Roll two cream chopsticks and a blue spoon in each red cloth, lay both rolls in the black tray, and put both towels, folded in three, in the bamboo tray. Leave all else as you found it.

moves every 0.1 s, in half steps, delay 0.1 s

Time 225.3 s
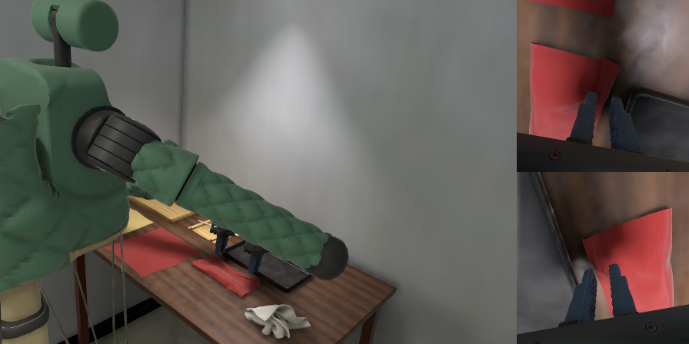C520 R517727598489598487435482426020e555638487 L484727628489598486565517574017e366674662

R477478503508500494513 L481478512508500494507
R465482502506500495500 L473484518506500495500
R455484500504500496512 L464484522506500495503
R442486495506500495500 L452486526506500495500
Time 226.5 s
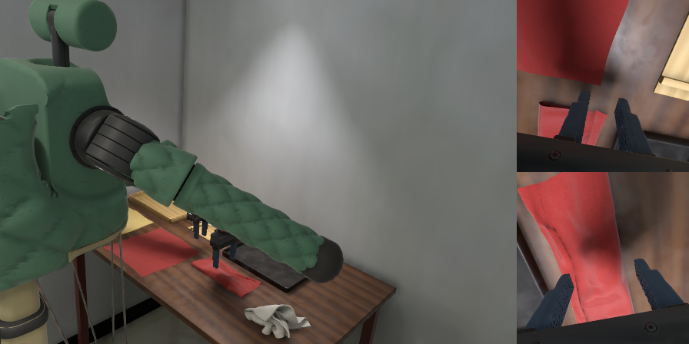C520 R490719596500600500434500425072e553642489 L463719641501600499566500576031e340667671

hold
R494502501
R487508504 L497498499
R483514506
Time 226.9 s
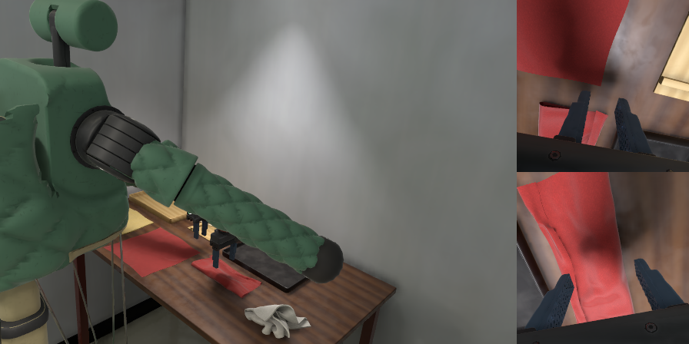C520 R490720596500600500434500425072e552643490 L463719641500600499566500576031e340667671

R482518509
R482522509
R486522507
R489522505
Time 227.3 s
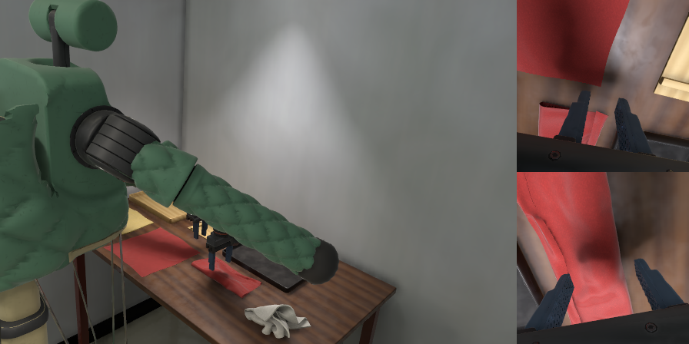C520 R486724598500600499434499425072e550646493 L463719641500600499566500576031e340667671

R490522503
R492524502
R494526501
R496526500
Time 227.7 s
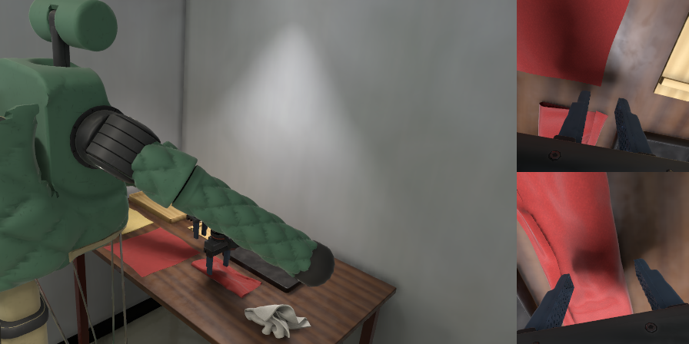C520 R485730599500600499434500425072e549649494 L463719641500600499566500576031e340667671

R497522499
R499516498
R500510500
hold
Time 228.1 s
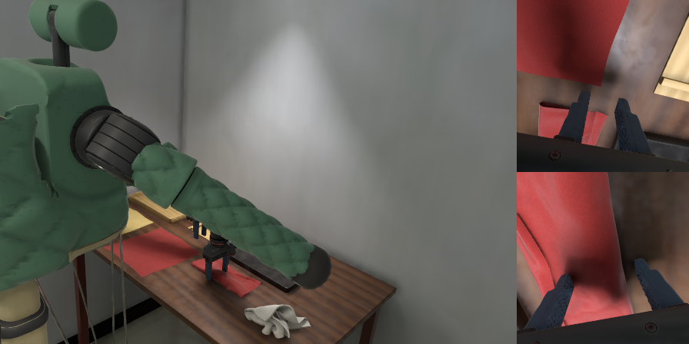C520 R484735600500600499434499425072e547651495 L463719641500600499566500576031e340667671

R497500499
hold
hold
R499498498502500499497
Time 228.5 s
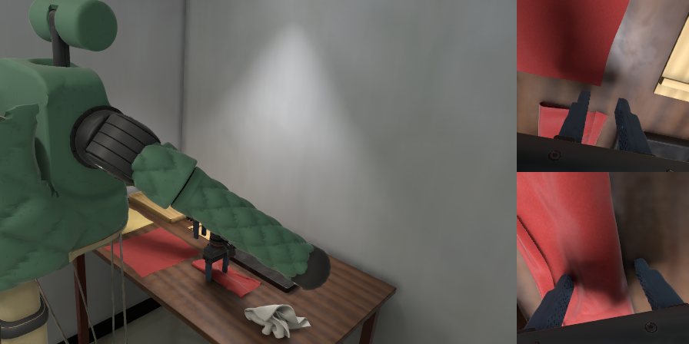C520 R484736600500600499434500425072e547652495 L463719641500600499566500576031e340667671

hold
R496498497500500500497
hold
R497498499500500500497
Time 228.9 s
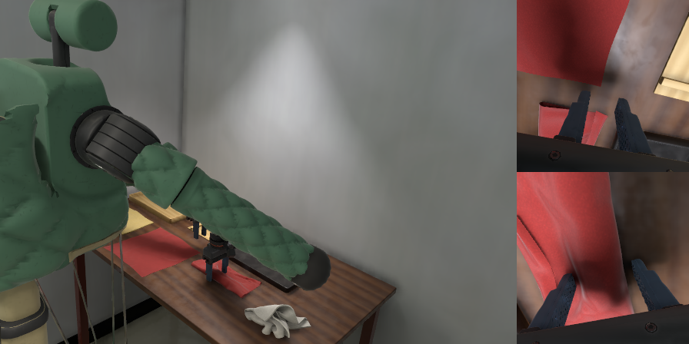C520 R484736600500600500434500425067e547652494 L463719641500600499566500576031e340667671

hold
R499498498500500500497
hold
R499498498500500500497
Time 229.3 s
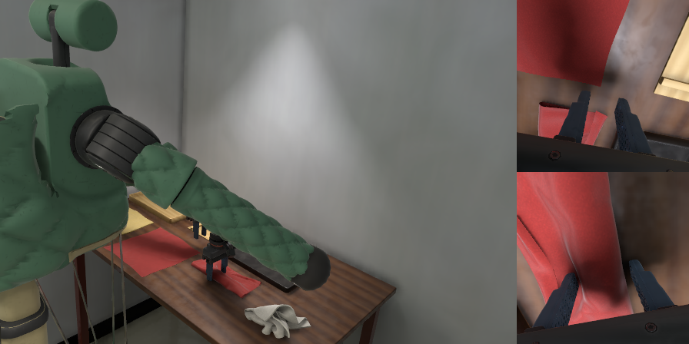C520 R484736600500600500434500425061e547652494 L463719641500600499566500576031e340667671

hold
R498496501500500500496
hold
R499498498500500500497
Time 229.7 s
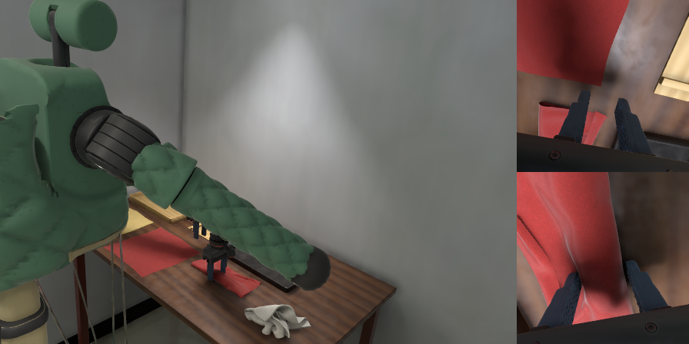C520 R484736600500600500434500425054e547652494 L463719641500600499566500576031e340667671

R500498496
R500498496499500498497
R501498497
R501498497500500500497
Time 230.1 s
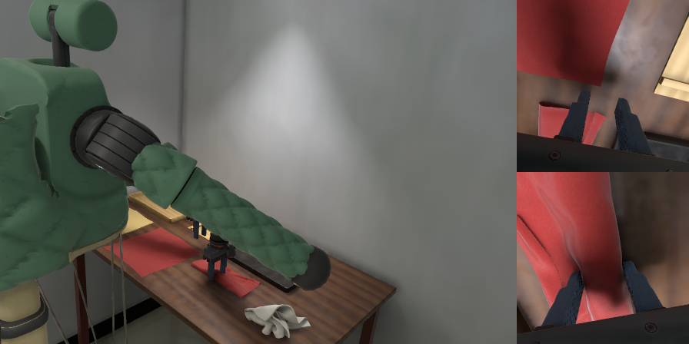C520 R484736599500600500434500425048e547652494 L463719641500600499566500576031e340667671

hold
R499496498500500500497
hold
R499498498500500500497
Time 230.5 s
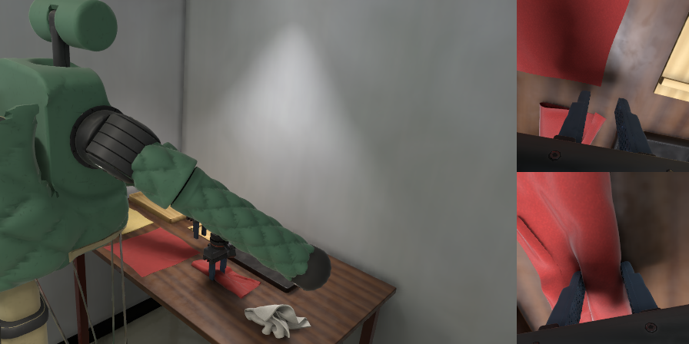C520 R485736599500600500434500425042e547652494 L463719641500600499566500576031e340667671

hold
R499498498500500500497
hold
R499498498500500500497
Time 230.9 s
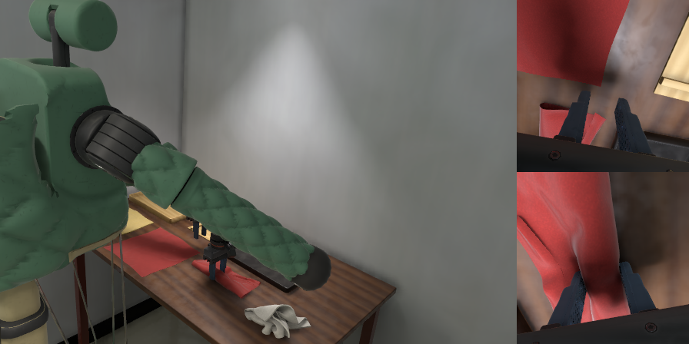C520 R485736599500600500434500425039e547652494 L463719641500600499566500576031e340667671

hold
hold
hold
R500492500
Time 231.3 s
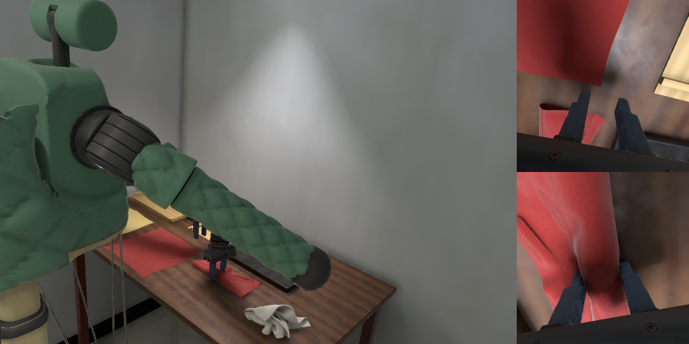C520 R485736599500600500434500425039e547652494 L463719641500600499566500576031e340667671

R500484500
R501474502502500499497
R502468504502500499497
R504468504
